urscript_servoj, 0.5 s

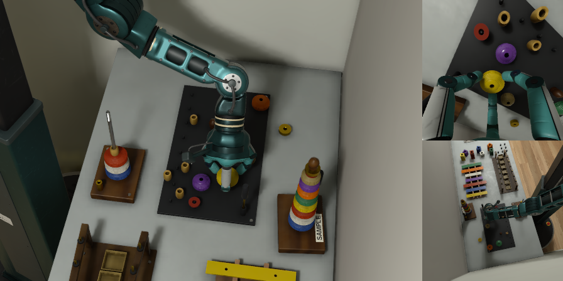R joints 79 26 45 -43 -67 -88, 98 -441 46, 0 0 -100, 91 42 0, 43, tips 0 -30 152, 25 14 152, -27 16 152. Torso joints 830. Base. Camera -667 -820 1332, 52 28 -81, 49 -87 1
servoj([1.3727, 0.4540, 0.7939, -0.7499, -1.1705, -1.5335])
rq_move(180)
set_thumb([0.000, -0.030, 0.152])
set_index([0.025, 0.014, 0.152])
set_middle([-0.027, 0.016, 0.152])
set_torso([0.830])
set_base([0.000, 0.000, 0.0000])

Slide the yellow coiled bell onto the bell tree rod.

servoj([1.4121, 0.2019, 1.5310, -0.6716, -1.5265, -1.8765])
rq_move(206)
set_thumb([0.000, -0.023, 0.150])
set_index([0.015, 0.009, 0.148])
set_middle([-0.018, 0.010, 0.149])
set_base([0.000, 0.000, 0.0005])
